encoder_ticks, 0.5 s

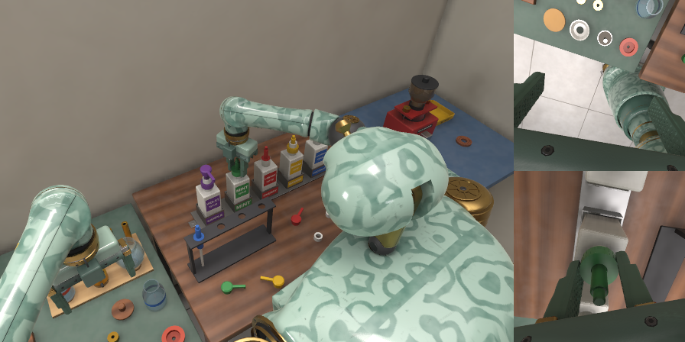R joints 89 14 -81 53 114 -109 145, 624 -136 159, 0 1 -100, -95 -30 0, 35. L joints 116 73 -88 120 152 -130 96, 388 339 328, 0 0 -100, -1 -100 0, 110. Torso joints 306. Base. Camera -65 345 993, 55 -44 -71, -61 -79 2
3056,2210,1128,2646,3340,812,3700,35,3372,2880,1046,3419,3776,566,3141,110,306,0,0,2048

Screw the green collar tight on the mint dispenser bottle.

3057,2209,1127,2645,3341,812,3712,57,3372,2880,1046,3419,3776,566,3141,110,306,0,0,2048
